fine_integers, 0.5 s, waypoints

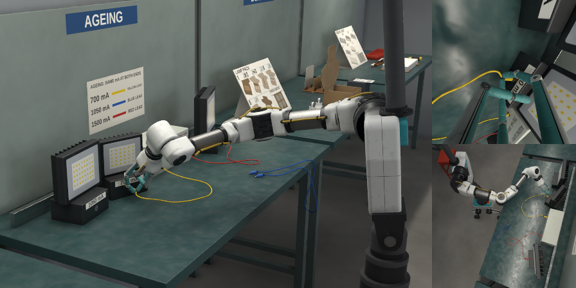R 827 -148 35, 46 -38 -80, 62 -51 60, 33, tips 0 53 154, 8 -2 198, -8 -1 198. Base. Camera 127 1679 811, 22 -93 -30, -97 -23 1
82734,-14786,3463,22977,10806,3539,3323,0,5295,15441,776,-238,19778,-794,-88,19794,0,0,0

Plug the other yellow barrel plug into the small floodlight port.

83290,-15345,3697,22960,10767,3553,4539,0,5217,15396,-1689,-234,18857,1711,-137,18869,3,6,0
